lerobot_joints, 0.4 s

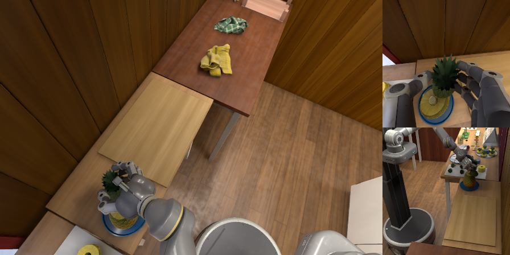R joints -83 81 -78 122 125 51 7, 689 192 248, 79 6 -62, 7 -100 0, 58, tips 0 -45 176, 30 31 178, 0 37 178, -30 28 178. Torso joints 937. Camera 458 226 952, 23 -43 -87, -76 -64 12
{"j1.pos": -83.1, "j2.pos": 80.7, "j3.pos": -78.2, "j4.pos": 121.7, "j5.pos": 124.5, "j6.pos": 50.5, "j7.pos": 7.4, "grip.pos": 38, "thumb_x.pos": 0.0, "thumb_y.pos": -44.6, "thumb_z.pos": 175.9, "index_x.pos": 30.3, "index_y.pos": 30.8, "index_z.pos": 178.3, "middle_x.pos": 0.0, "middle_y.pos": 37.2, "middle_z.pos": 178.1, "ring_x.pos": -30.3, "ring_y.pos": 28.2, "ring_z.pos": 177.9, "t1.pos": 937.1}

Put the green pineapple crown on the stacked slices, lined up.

{"j1.pos": -91.7, "j2.pos": 80.2, "j3.pos": -76.9, "j4.pos": 125.8, "j5.pos": 126.4, "j6.pos": 44.3, "j7.pos": 13.1, "grip.pos": 29, "thumb_x.pos": 0.0, "thumb_y.pos": -31.6, "thumb_z.pos": 173.4, "index_x.pos": 30.3, "index_y.pos": 23.0, "index_z.pos": 176.3, "middle_x.pos": 0.0, "middle_y.pos": 32.0, "middle_z.pos": 177.3, "ring_x.pos": -30.3, "ring_y.pos": 22.9, "ring_z.pos": 176.8, "t1.pos": 937.1}
